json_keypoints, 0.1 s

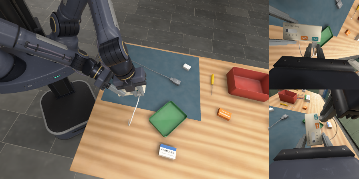R 483 314 127, 71 57 -40, 70 -64 33, 53. L 550 345 172, 25 32 -91, 45 79 41, 17. Camera 800 150 708, -43 30 -85, 48 87 6
{"right": {"points": [397.6, 245.1, 175.3, 457.8, 337.1, 114.9, 508.7, 290.7, 139.1]}, "left": {"points": [520.0, 305.9, 281.8, 558.7, 359.3, 179.8, 542.0, 330.1, 164.8]}}

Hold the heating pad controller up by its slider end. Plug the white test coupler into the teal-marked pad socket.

{"right": {"points": [403.1, 242.6, 177.5, 474.5, 327.9, 122.9, 514.3, 285.2, 142.9]}, "left": {"points": [519.6, 312.6, 274.7, 550.0, 361.3, 168.8, 541.2, 345.2, 160.8]}}
